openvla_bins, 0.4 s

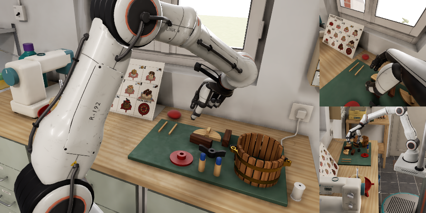R 140 18 947, -40 77 50, 20 -47 86, 54, tips 22 33 175, 33 107 177, 9 108 177, -14 57 91, -30 56 82. Base. Camera 582, 3 -91 -42

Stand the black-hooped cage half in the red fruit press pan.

203 140 109 131 140 138 75 128 133 128 129 123 128 128 124 128 128 128 129 128 128 128 128 128 128
